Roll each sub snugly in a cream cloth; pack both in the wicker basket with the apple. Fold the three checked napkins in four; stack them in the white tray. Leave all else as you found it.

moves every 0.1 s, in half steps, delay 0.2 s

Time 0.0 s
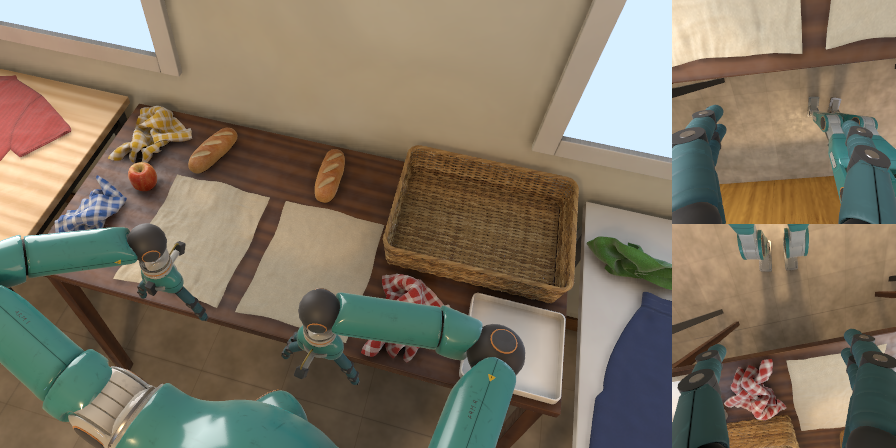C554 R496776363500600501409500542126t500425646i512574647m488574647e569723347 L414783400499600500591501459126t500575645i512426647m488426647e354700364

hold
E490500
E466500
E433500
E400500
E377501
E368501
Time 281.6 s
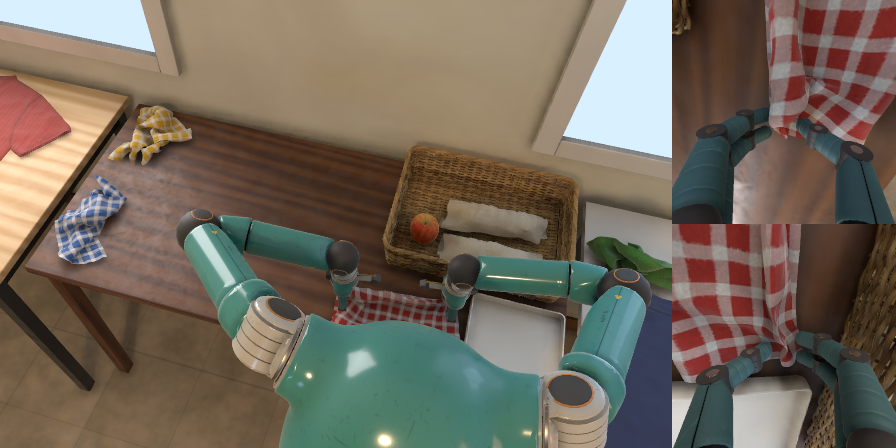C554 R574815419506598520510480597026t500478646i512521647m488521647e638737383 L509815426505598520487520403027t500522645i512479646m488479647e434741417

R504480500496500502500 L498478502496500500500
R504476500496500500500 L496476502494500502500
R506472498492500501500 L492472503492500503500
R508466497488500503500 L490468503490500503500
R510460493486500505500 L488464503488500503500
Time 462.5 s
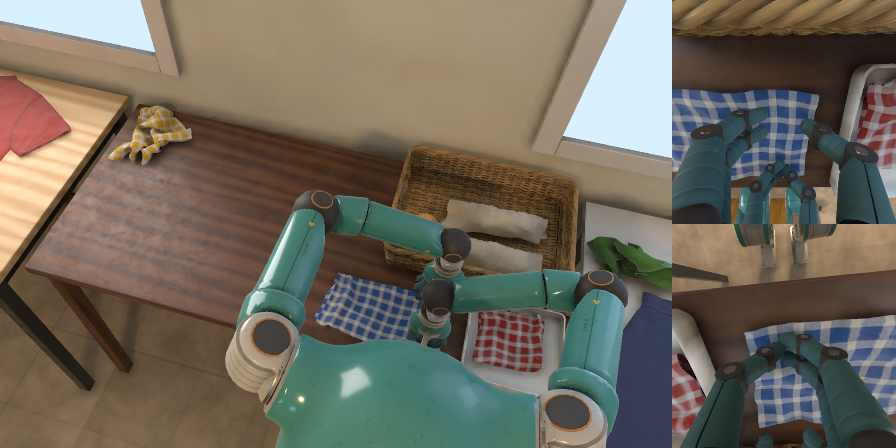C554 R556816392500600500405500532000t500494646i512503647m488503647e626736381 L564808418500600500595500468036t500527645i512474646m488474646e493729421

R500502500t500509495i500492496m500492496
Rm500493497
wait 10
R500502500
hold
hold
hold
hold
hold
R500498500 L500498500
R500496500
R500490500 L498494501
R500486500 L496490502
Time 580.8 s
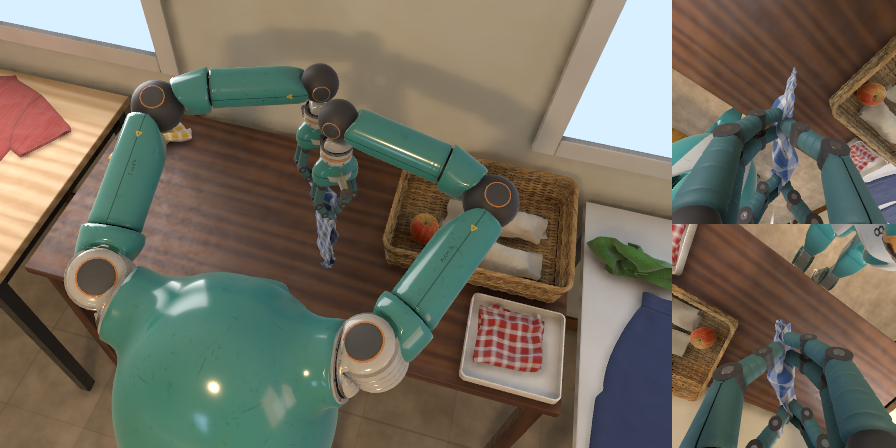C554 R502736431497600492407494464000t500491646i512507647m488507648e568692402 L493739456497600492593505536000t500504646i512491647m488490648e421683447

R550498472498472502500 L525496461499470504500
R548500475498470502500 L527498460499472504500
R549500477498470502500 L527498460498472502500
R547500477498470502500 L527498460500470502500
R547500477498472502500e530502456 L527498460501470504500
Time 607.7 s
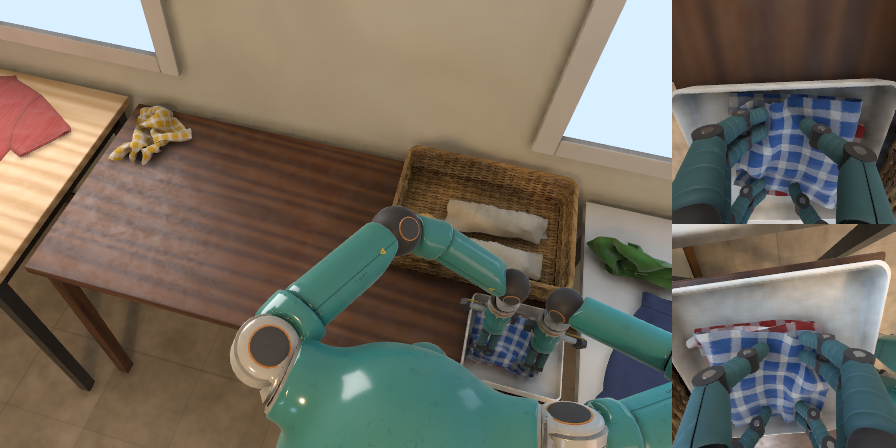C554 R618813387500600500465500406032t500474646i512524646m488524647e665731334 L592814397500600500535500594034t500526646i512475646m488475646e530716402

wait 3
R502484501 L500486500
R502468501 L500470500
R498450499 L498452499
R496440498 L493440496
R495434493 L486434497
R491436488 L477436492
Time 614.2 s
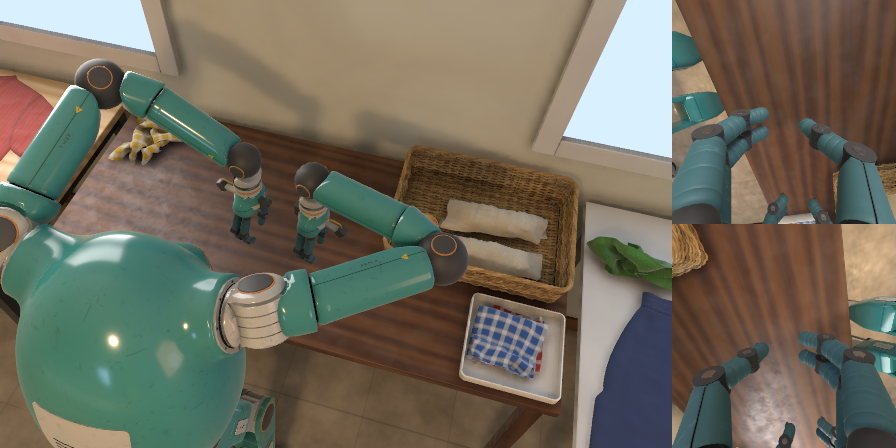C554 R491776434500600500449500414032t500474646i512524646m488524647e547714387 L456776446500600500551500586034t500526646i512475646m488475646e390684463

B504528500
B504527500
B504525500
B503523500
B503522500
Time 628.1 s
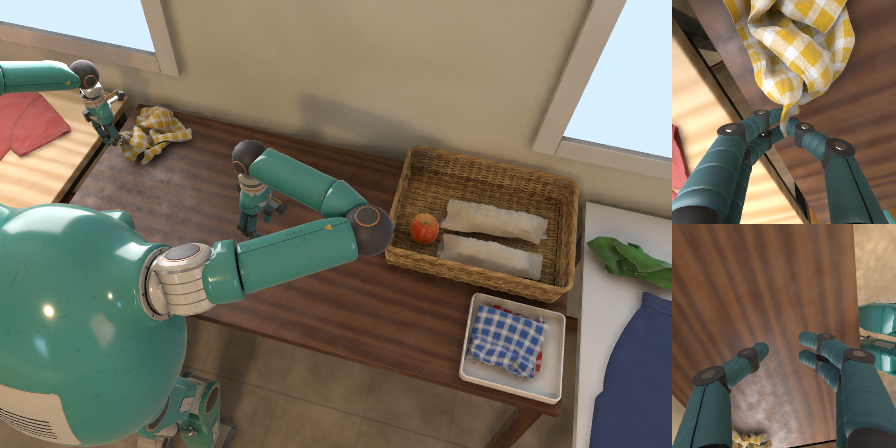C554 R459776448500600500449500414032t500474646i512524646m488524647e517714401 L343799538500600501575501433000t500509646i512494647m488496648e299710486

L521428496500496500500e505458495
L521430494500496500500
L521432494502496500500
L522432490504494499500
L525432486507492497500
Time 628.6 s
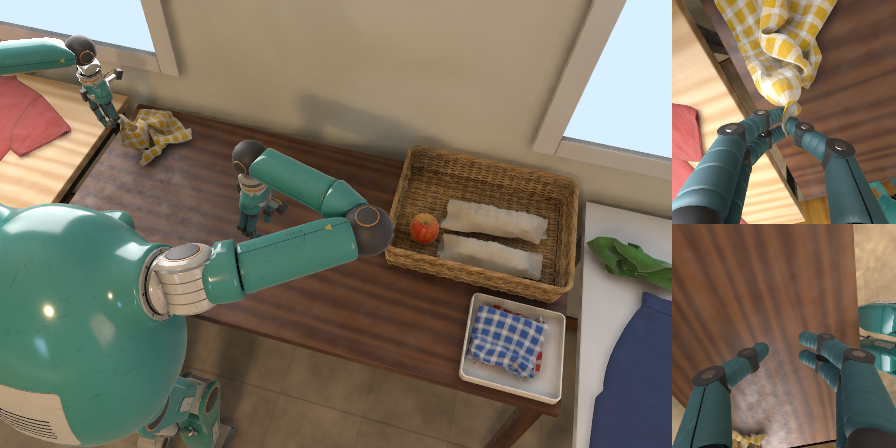C554 R459776448500600500449500414032t500474646i512524646m488524647e517714401 L349779537500600501577500436000t500509646i512494647m488496648e299699485

L526434480507492497500
L525434476509492497500
L527436472509492497500
L528436468509492497500
L528438468507492497500e497462483
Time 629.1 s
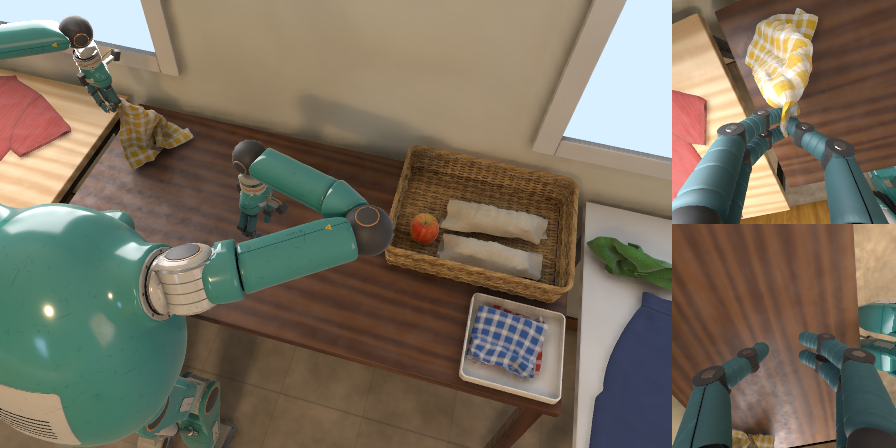C554 R459776448500600500449500414032t500474646i512524646m488524647e517714401 L354763533502600506581502441000t500509646i512494647m488496648e298690482

L530440467507492495500e501462484
L531442465509492495500
L531442465509492497500
L531446465509490495500
L533448463509488494500
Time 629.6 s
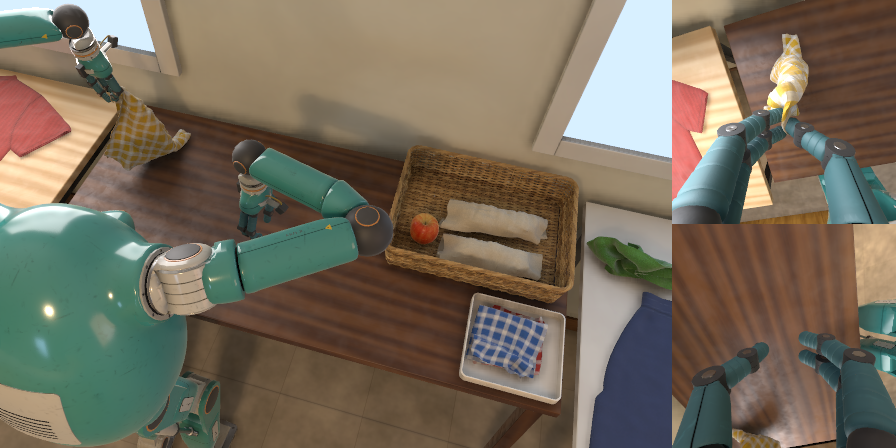C554 R459776448500600500449500414032t500474646i512524646m488524647e517714401 L363744524504599515585504448000t500509646i512494647m488496648e297681477

L531448463509488494500
L531450461511488494500
L534450457512488492500
L534452455510488492500e511464482
L535454453509488494500
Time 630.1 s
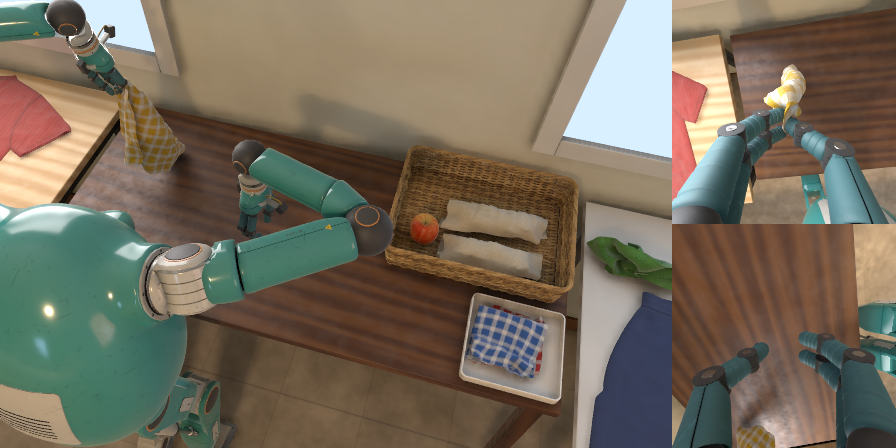C554 R459776448500600500449500414032t500474646i512524646m488524647e517714401 L372730514507597525591504458000t500508646i512494647m488496648e298673473

L537454452511488494500
L537458450511488494500
L535458451509490494500
L530468459507492495500
L522478469507494495500
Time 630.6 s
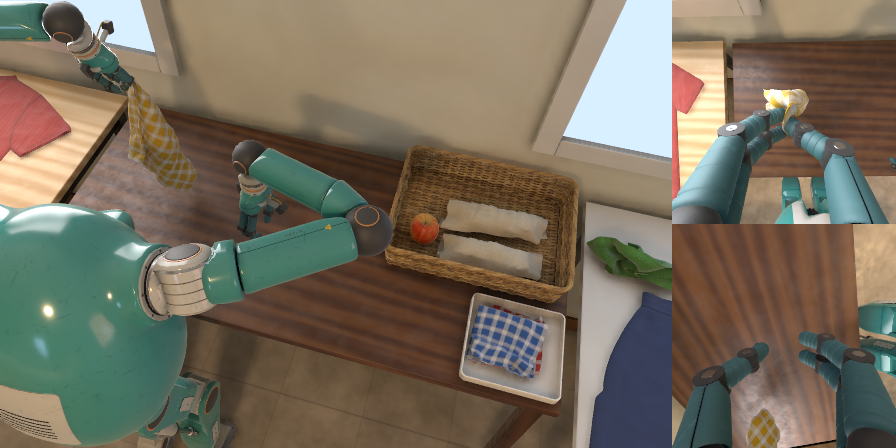C554 R459776448500600500449500414032t500474646i512524646m488524647e516714401 L380719503510593535595502468000t500508646i512495647m488496648e302664469

L511488484505496497500
hold
L500500500
hold
hold
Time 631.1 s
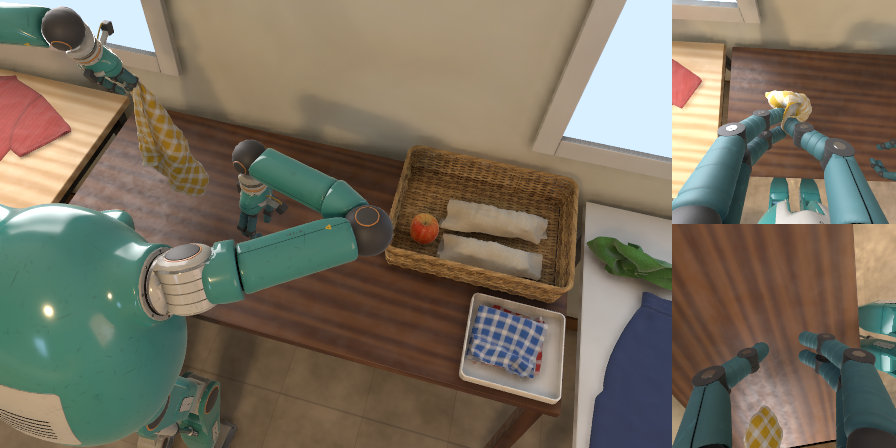C554 R459776448500600500449500414032t500474646i512524646m488524647e516714401 L386712495511590541597500474000t500508646i512495647m488496648e306660466

E494496
E474483
E450468
E437460
E445466
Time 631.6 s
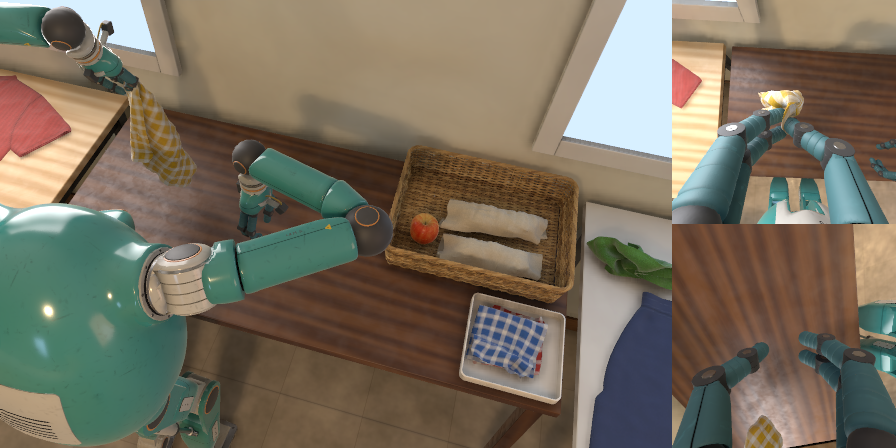C554 R459776448500600500449500414032t500474646i512524646m488524647e517714401 L386712495511590541596500474000t500508646i512495647m488496648e306660466

hold
hold
hold
hold
hold
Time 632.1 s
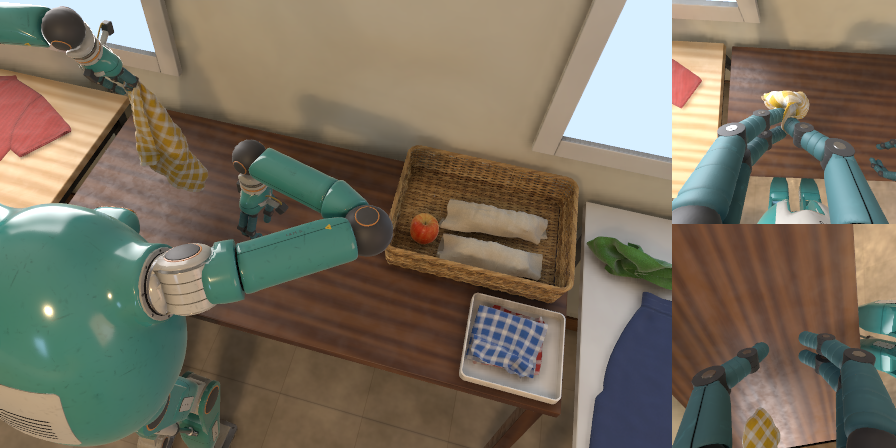C554 R459776448500600500449500414032t500474646i512524646m488524647e517714401 L386712495511591541596500474000t500508646i512495647m488496648e306660466

hold
hold
hold
hold
hold
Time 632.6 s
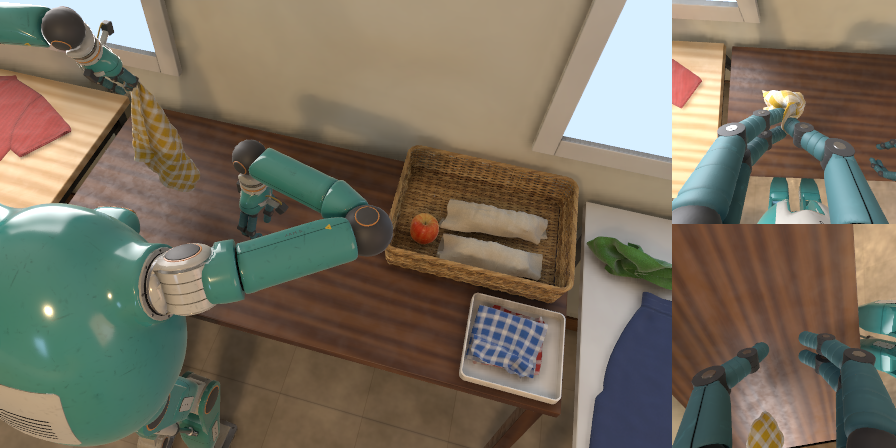C554 R459776448500600500449500414032t500474646i512524646m488524647e517714401 L386712495511591541596500474000t500508646i512495647m488496648e306660466

hold
hold
hold
hold
hold
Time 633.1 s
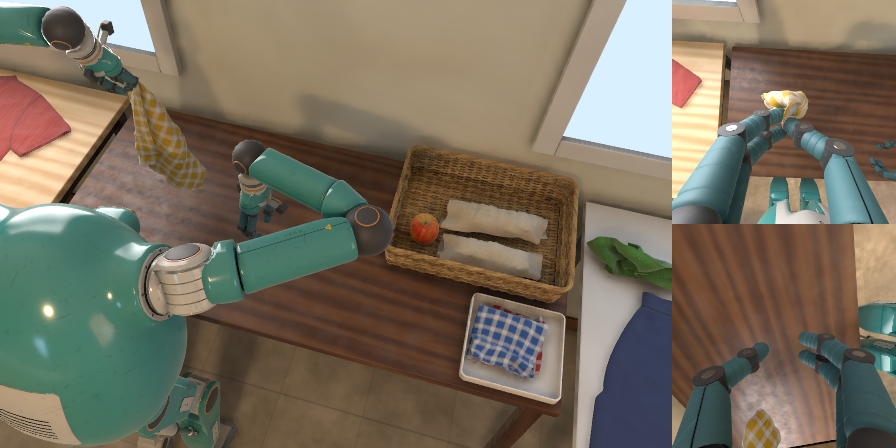C554 R459776448500600500449500414032t500474646i512524646m488524647e517714401 L386712495511591541596500474000t500508646i512495647m488496648e306660466

hold
hold
hold
hold
hold
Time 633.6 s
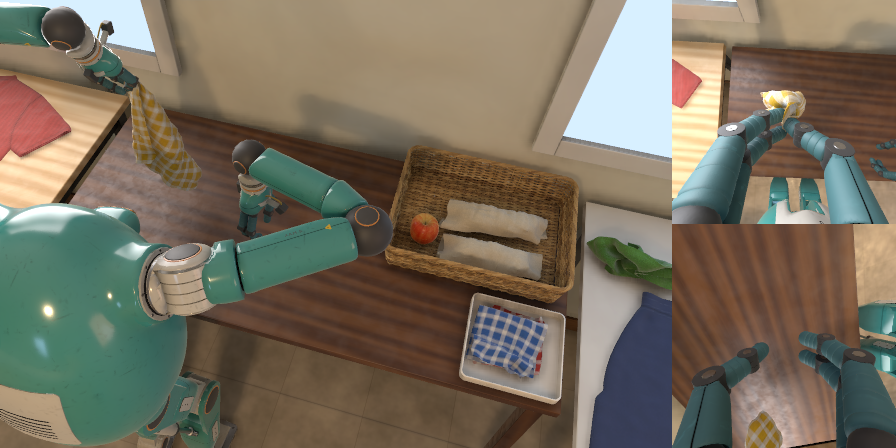C554 R459776448500600500449500414032t500474646i512524646m488524647e517714401 L386712495511591541596500474000t500508646i512495647m488496648e306660466

hold
hold
hold
hold
hold
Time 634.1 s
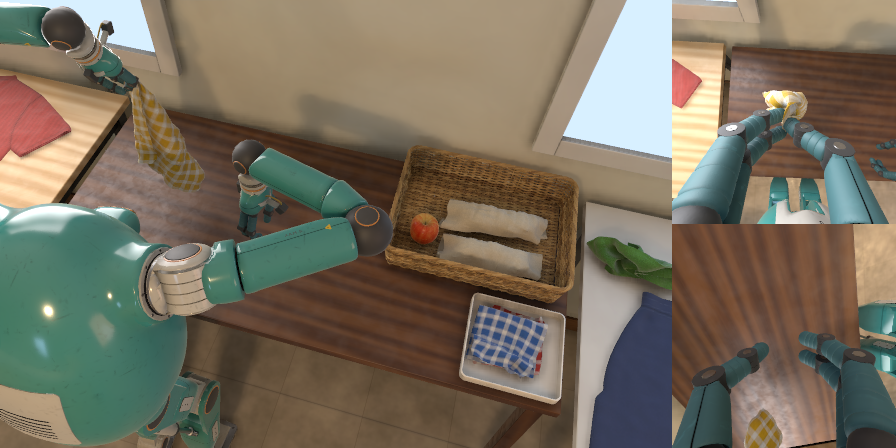C554 R459776448500600500449500414032t500474646i512524646m488524647e517714401 L386712495511591541596500474000t500508646i512495647m488496648e306660466

hold
hold
hold
hold
hold
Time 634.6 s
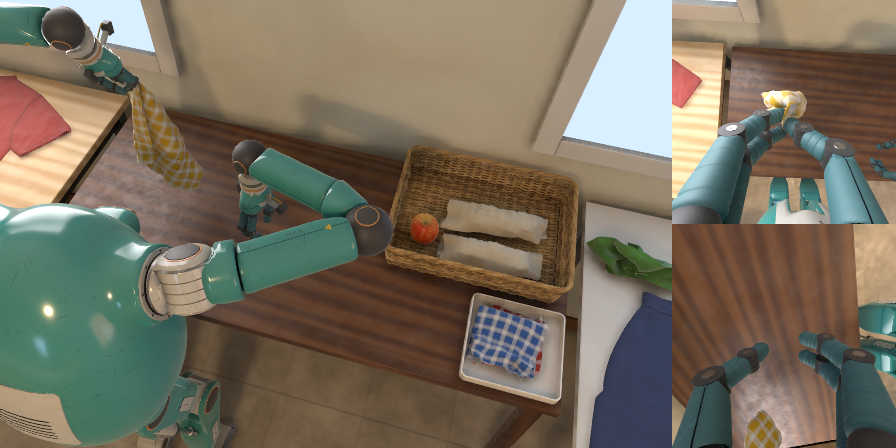C554 R459776448500600500449500414032t500474646i512524646m488524647e517714401 L386712495511591541596500474000t500508646i512495647m488496648e306660466

R500500502502500504500t500497500i500503500m500503500 L502500502500494498500
R498498504505502508500t500496500i500504500m500504500 L504500504497486494500
R499498506507504511500t500497500 L507498505495478492500
R497500506507504513500 L509500505495474490500
R495498509510502515500 L511500505495472488500
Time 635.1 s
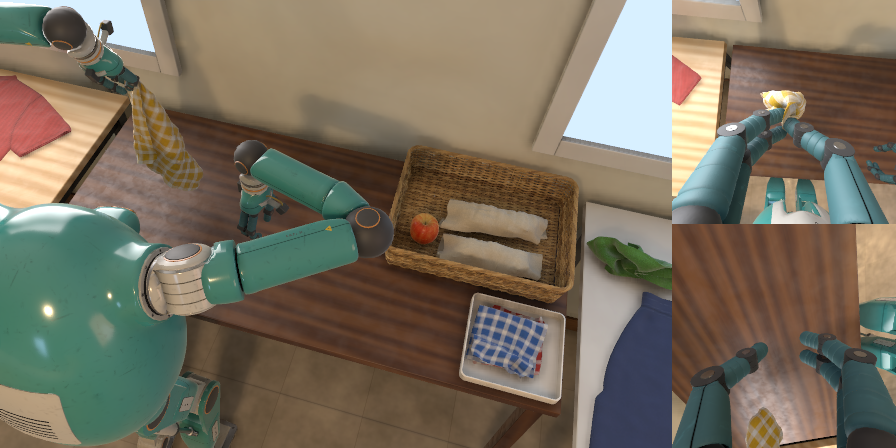C554 R459776449498600502449500414036t500472646i512526646m488526647e517713399 L387712495511591541598498478000t500508646i512495647m488496648e306660467

R493498511510502515500 L511500507495470486500e510494497
R493498511510504515500 L509500507495470488500e514490495
R491498509510504515500 L509500507495470488500
R491496511512504515500 L511496507497470486500
R489502509510504517500 L509504507495470488500
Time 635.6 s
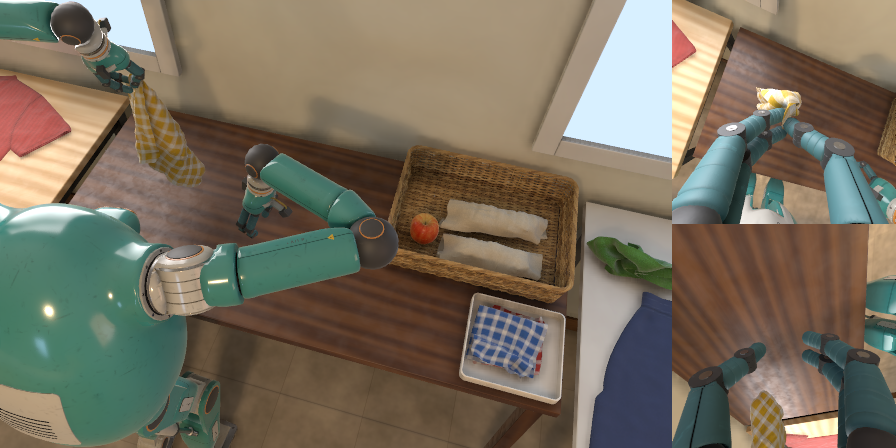C554 R457776452485598510446500416040t500471646i512528646m488528647e519713393 L389713497510592539599487505000t500508646i512495647m488496648e310659467

R489500511510502517500 L509500507495470488500
R489500511510502515500 L509500507495470488500
R489500511510504515500 L511500507495470488500
R487500511512504515500 L509500507495470488500
R485500512512508515500 L509500507495472486500
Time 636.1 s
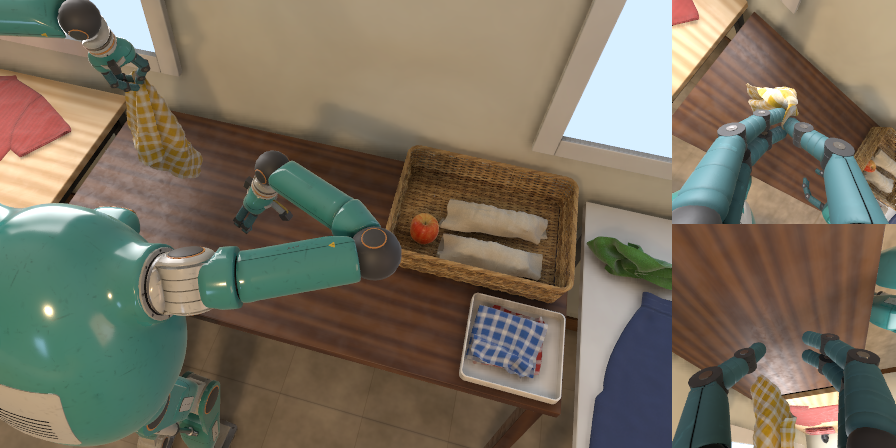C554 R454775455471594520444500417040t500471646i512528646m488528647e519712387 L392712499510592537592477533000t500508646i512495647m488496648e312658467

R483500512512510515500 L509500509495472486500
R479500514514510515500 L509500509495470488500
R477500514514512515500 L511500509495470488500
R475500515514512515500 L511500509495472486500
R473502515514512515500 L511502509495472486500
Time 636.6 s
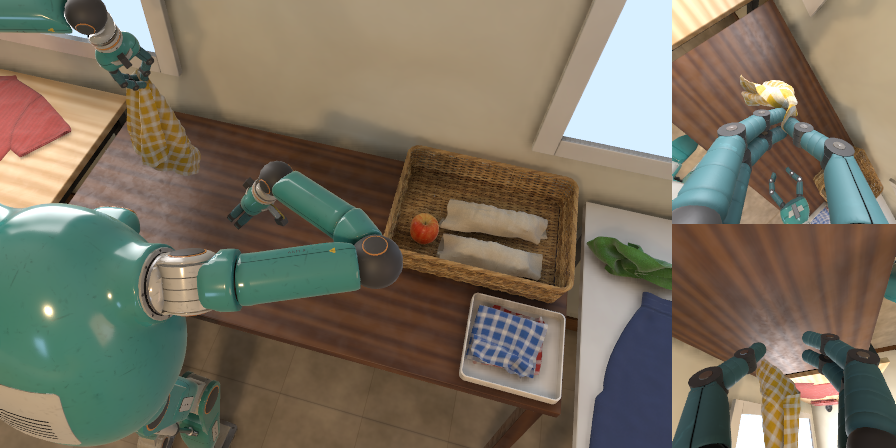C554 R450775459461586532438501422040t500471646i512528646m488528647e520712383 L394712501510593535576470558000t500508646i512495647m488497648e315658467

R472502517514510515500 L509502509495470488500e514494497
R472502517514510515500 L511502509495470488500
R471500515513512513500 L511500509495470486500
R471500513513512513500 L509500509495472486500
R473500513514510515500 L507500509495472486500
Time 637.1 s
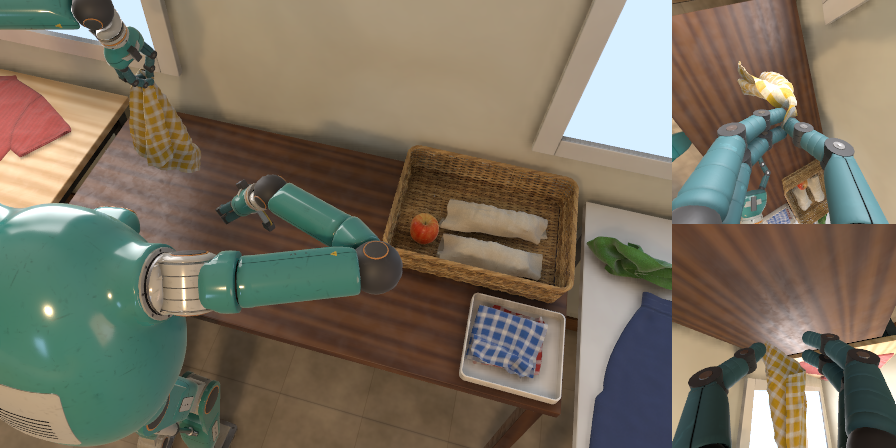C554 R442775463454575547430501429040t500471646i512528646m488528647e520717383 L397713503512594533554466577000t500508646i512495647m488497648e318658467

R475502513514510515500 L507502507495470486500
R477502512511510513500 L509502507493470489500
R479500510511508511500 L509500507493470489500
R483500510511506509500 L507500507495470488500
R483502510509504507500 L505500506495472488500
